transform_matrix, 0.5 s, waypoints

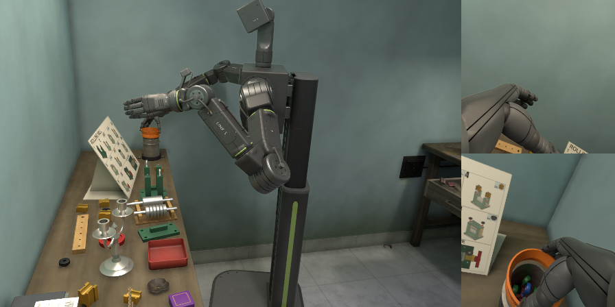R 586 -355 148, 6 34 -94, 98 -17 0, 81, tips 14 -12 103, 17 91 103, 4 86 105, -10 84 102, -23 82 89. L 421 360 444, 63 -71 -31, -75 -67 1, 81, tips 13 10 103, 18 -89 104, 3 -90 105, -11 -90 102, -24 -88 86. Base. Camera 103 1464 689, 4 -94 -33, -100 -6 5
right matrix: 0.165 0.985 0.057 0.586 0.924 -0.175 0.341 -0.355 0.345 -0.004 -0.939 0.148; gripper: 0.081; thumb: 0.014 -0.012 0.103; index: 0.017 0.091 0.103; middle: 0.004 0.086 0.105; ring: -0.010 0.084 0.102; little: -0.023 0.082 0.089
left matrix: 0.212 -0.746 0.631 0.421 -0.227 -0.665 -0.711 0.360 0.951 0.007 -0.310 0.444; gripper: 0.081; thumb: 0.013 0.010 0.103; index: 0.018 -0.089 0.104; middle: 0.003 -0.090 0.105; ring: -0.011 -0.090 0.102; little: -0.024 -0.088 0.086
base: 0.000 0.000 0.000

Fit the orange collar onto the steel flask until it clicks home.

right matrix: 0.169 0.984 0.048 0.585 0.933 -0.176 0.314 -0.354 0.318 -0.008 -0.948 0.131; gripper: 0.073; thumb: 0.009 0.004 0.105; index: 0.017 0.071 0.107; middle: 0.004 0.073 0.106; ring: -0.009 0.076 0.103; little: -0.023 0.083 0.088
left matrix: 0.212 -0.747 0.631 0.420 -0.227 -0.665 -0.711 0.360 0.951 0.008 -0.310 0.444
